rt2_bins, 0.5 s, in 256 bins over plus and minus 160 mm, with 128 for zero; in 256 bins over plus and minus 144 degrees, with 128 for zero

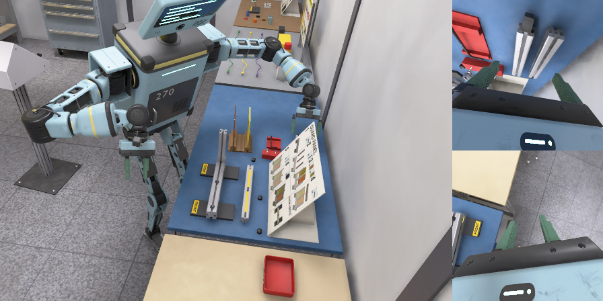R 407 -386 229, 33 -34 -88, -36 -91 21, 48. L 517 482 80, 32 -39 -86, 77 64 0, 110. Base. Camera 1202 -784 1043, -54 56 -63, 68 73 6

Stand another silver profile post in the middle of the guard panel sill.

0 128 128 128 128 128 128 145 140 137 124 128 128 128 136 128 128 128
